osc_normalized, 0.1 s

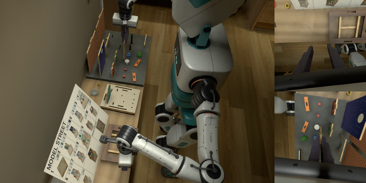R 399 -264 194, 0 -1 -100, 99 -14 0, 5. L 359 440 158, 0 0 -100, 0 -100 0, 45. Base. Camera 360 806 1207, -3 -57 -82, -100 -3 6

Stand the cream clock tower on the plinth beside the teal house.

[0.013, 0.146, 0.000, -0.001, 0.001, -0.008, 1.00, 0.000, 0.000, 0.000, 0.000, 0.000, 0.000, 0.30, 0.000, 0.000, 0.000]
